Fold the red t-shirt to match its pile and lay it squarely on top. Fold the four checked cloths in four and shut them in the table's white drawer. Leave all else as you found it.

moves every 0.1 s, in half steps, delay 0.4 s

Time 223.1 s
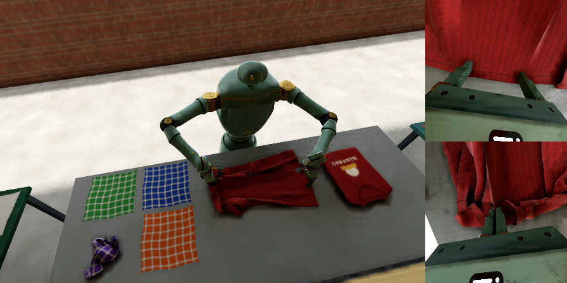C551 R494779396526596505518500402003e433709443 L627789402499600500491500600100e662728466

R525494493495500530540e558474464
R533488492495500530539e575474460
R542482489492500531518
R548482489492500533500 L502502502
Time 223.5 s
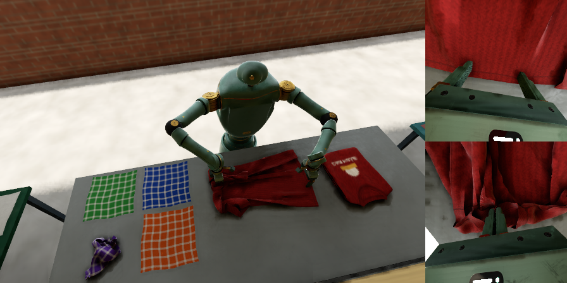C551 R500781396501600501517500402012e444704435 L627789402499600500491500600100e662728466

R547490493492500533500
R545504495494500534500
R538516498494500534500 L502504500
R530522499495500526500 L502504500
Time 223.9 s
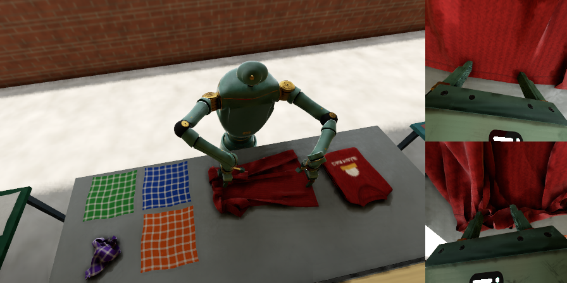C551 R507778394482598497517500401060e461698427 L627789402499600500491500600100e662728466

R522518503496498518500
R512510501497498510500
L502502502
hold
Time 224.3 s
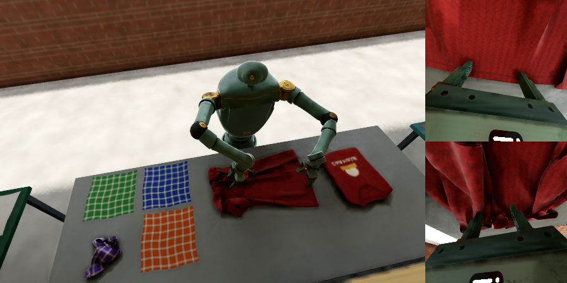C551 R516780393459591494517501401060e482698422 L627789402499600500491500600100e662728466

hold
hold
hold
hold
